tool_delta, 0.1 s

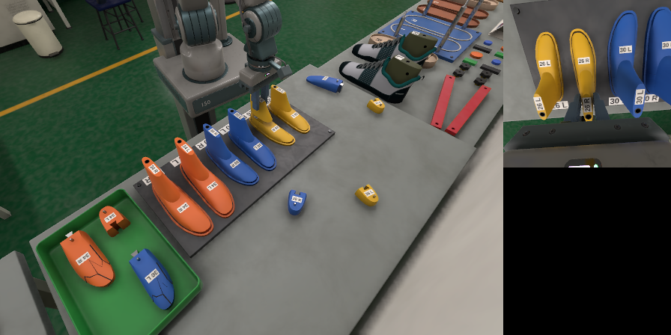R 18 480 582, 0 100 0, -72 0 -69, 22. Base. Camera 563, -1 81 59, 100 1 0

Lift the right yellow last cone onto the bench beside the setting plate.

R500500491500500500478 B500500500
